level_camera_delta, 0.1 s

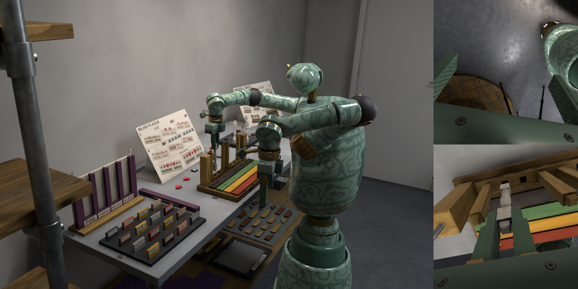R -5 639 1701, 0 100 1, 52 -1 85, 15. L 159 564 1078, 0 100 -1, 29 1 96, 110. Base. Camera 839, 0 35 94, 100 0 0

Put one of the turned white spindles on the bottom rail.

R500510500499500500493 L500500500 B500500500
